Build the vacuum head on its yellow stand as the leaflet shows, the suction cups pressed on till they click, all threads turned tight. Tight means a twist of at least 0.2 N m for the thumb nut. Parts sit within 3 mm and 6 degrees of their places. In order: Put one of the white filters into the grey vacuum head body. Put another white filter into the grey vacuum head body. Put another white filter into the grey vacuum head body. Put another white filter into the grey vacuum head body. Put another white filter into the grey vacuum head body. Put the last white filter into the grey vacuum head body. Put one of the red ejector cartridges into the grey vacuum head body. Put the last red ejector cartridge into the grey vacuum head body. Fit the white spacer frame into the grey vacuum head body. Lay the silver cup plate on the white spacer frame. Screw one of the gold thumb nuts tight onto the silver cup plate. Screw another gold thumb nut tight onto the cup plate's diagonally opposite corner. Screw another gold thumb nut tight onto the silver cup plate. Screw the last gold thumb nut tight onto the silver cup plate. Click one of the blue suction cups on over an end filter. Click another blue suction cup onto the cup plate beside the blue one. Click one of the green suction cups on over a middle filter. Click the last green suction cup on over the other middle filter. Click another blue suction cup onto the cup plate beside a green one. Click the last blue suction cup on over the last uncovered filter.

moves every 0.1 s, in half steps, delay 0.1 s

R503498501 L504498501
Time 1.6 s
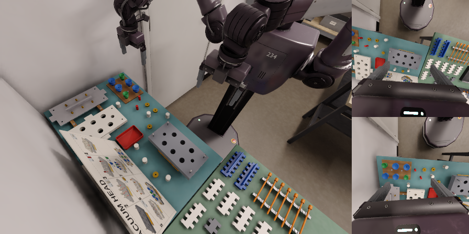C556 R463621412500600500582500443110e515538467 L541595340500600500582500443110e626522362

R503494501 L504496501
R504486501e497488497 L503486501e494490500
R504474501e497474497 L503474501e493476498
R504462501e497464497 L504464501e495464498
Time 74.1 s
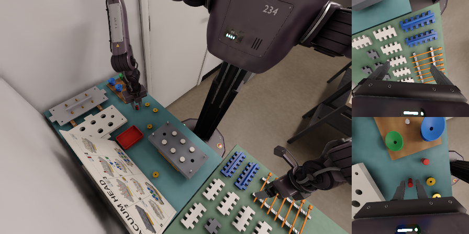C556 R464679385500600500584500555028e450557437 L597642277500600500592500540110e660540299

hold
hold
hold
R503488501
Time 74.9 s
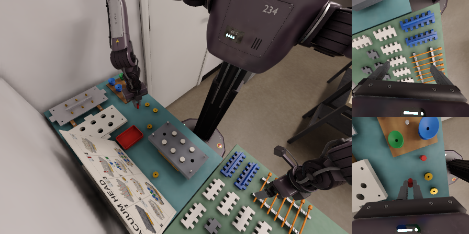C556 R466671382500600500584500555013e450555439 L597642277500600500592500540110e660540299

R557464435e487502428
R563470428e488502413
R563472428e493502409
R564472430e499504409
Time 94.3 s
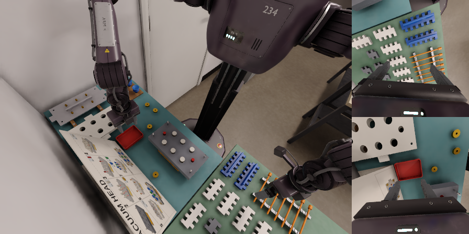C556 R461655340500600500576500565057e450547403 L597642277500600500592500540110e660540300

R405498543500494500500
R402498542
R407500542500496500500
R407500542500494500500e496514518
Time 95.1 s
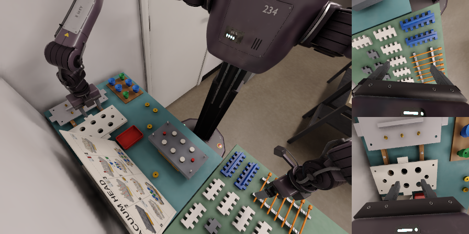C556 R416657359501600500570499571057e448550414 L597642277500600500592500540110e660540299

R449544525499498503500
R475546513
R492540507
R499526503
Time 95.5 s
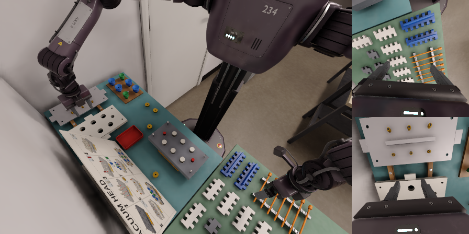C556 R407666363500600500569500572057e449555410 L597642277500600500592500540110e660540299

R503512501
hold
hold
hold
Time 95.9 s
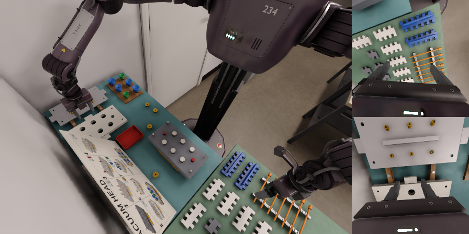C556 R406670363500600500569500572057e449557409 L597642277500600500592500540110e660540299

hold
hold
R503498501
R504498499
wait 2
R503498503
hold
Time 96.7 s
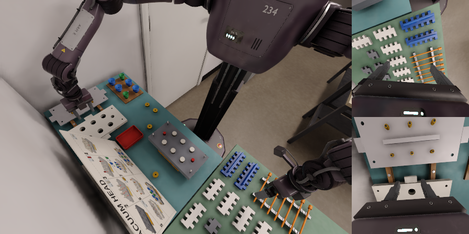C556 R407670362500600500569500572057e449557408 L597642277500600500592500540110e660540299

hold
hold
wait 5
R503508501
R503522501
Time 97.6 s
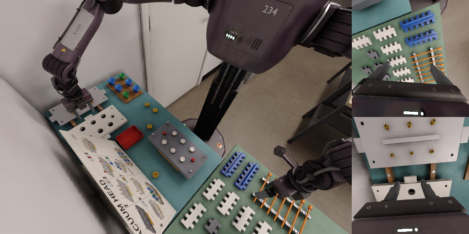C556 R407671362500600500569500572057e449558408 L597642277500600500592500540110e660540299

R503532501
R503538501
R503532501500500500500
R503522501
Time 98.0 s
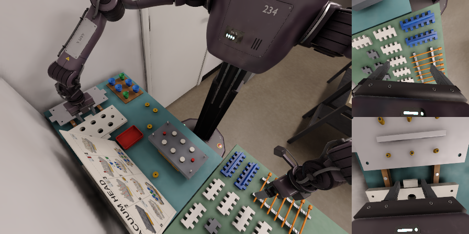C556 R407678362500600500569500572057e451562405 L597642277500600500592500540110e660540299

R506510498
R508502497
hold
hold
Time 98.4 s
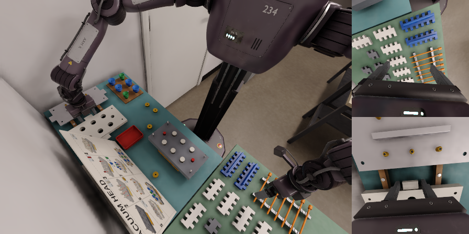C556 R407680362500600500569500572057e452564404 L597642277500600500592500540110e660540299

R504498501500500500460
R504498501500500500460
R503498501500500500460
R503498501500500500460
R503498501500500500460
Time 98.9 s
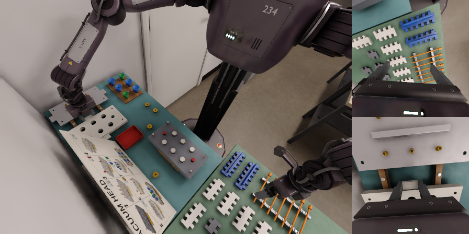C556 R407680362500600500569500572040e452564404 L597642277500600500592500540110e660540299

hold
R503496501
R503484501
R503470503
R508456505
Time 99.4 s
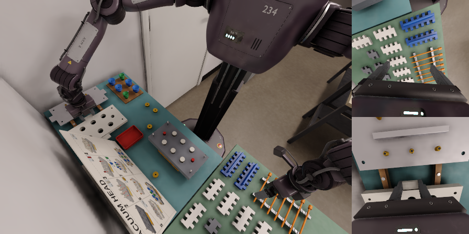C556 R407679362499600501569500572040e451564404 L597642277500600500592500540110e660540299

R515444512
R528436524
R540434534
R552436539
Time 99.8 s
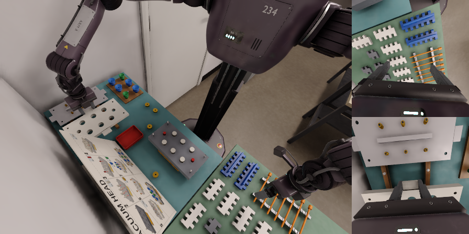C556 R411667365499600501569500572040e448556413 L597642277500600500592500540110e661540300

R562438537
R571446532
R575454526499498498500
R575464513499488498500
